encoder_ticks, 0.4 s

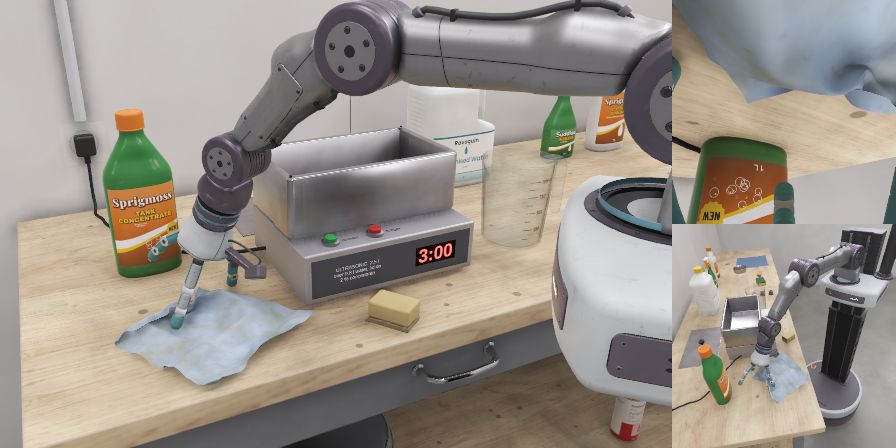R joints 10 80 57 16 -60, 630 -100 27, 45 -8 -89, 58 78 22, 119, tips 0 -67 124, 70 40 118, -59 34 123. Torso joints 801. Camera 166 571 461, 31 -86 -40, -94 -34 -1
2163,2960,2691,2234,1360,119,0,-67,124,70,40,118,-59,34,123,801

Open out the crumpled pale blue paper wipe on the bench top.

2163,2880,2788,2217,1360,119,0,-69,123,60,35,123,-59,35,123,801
